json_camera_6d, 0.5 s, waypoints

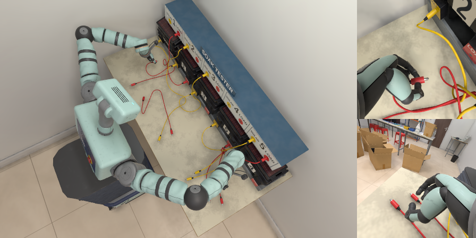R 207 354 1146, 20 73 65, -89 42 -20, 13, tips 15 22 91, 14 57 92, 5 37 62. L -145 -350 1448, 55 53 64, 51 39 -77, 2, tips 11 -28 91, 16 -47 93, 5 -38 52. Base. Camera 1265, 2 -38 -93
{"right": {"position": [0.207, 0.354, 1.146], "rotation": [0.417, 0.541, -0.730, -0.887, 0.417, -0.198], "gripper": 0.013, "thumb": [0.015, 0.022, 0.091], "index": [0.014, 0.057, 0.092], "middle": [0.005, 0.037, 0.062]}, "left": {"position": [-0.145, -0.350, 1.448], "rotation": [0.659, -0.750, 0.052, 0.508, 0.393, -0.766], "gripper": 0.002, "thumb": [0.011, -0.028, 0.091], "index": [0.016, -0.047, 0.093], "middle": [0.005, -0.038, 0.052]}, "base": [0.000, 0.000, 0.000]}

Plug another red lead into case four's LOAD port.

{"right": {"position": [0.208, 0.362, 1.150], "rotation": [0.415, 0.542, -0.731, -0.888, 0.415, -0.196], "gripper": 0.013, "thumb": [0.015, 0.022, 0.091], "index": [0.014, 0.057, 0.092], "middle": [0.005, 0.037, 0.063]}, "left": {"position": [-0.145, -0.350, 1.448], "rotation": [0.659, -0.750, 0.052, 0.507, 0.393, -0.767], "gripper": 0.000, "thumb": [0.016, -0.043, 0.084], "index": [0.018, -0.033, 0.085], "middle": [0.005, -0.038, 0.052]}, "base": [0.000, 0.000, 0.000]}
